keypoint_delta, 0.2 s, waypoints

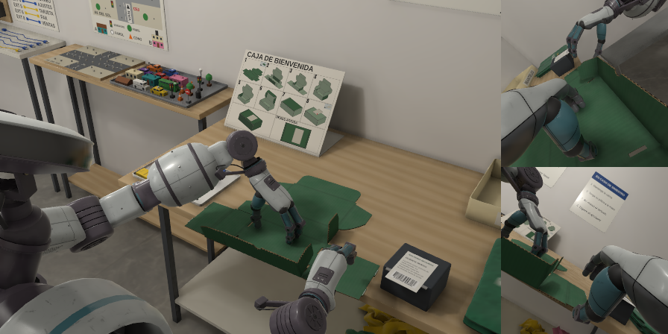R 189 840 877, 36 73 58, 40 -68 61, 73, tips 21 12 153, 30 104 155, 6 105 154. L 54 876 1095, 1 100 1, -83 1 56, 84, tips 19 -5 153, 29 -110 154, 6 -109 154. Base. Camera 898, -1 52 85, 100 1 0

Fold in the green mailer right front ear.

R528530521514498514512461517t501493500i500507500m500507500 L499514500503499497495500502t502498500i501501500m500499500 B501500500
